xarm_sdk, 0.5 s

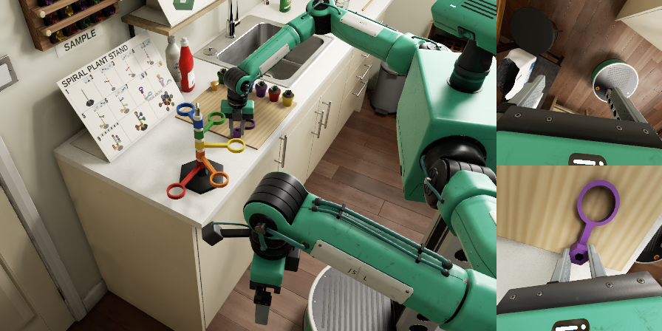R 642 -223 31, 0 0 -100, -99 -17 0, 27. L 436 547 335, 0 0 -100, 0 -100 0, 110. Base. Camera 415 933 979, 11 -72 -69, -98 -18 3
right.set_servo_cartesian([642.0, -223.3, 31.3, -179.9, -0.2, -80.3])
right.set_gripper_position(209)
left.set_servo_cartesian([435.6, 546.7, 334.7, 179.9, 0.1, 0.1])
left.set_gripper_position(850)
base.move(0.0, 0.0, 0.0)

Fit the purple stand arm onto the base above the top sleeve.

right.set_servo_cartesian([643.3, -221.0, 67.1, -180.0, -0.2, -78.8])
right.set_gripper_position(0)
left.set_servo_cartesian([435.5, 546.5, 334.9, 180.0, 0.0, 0.1])
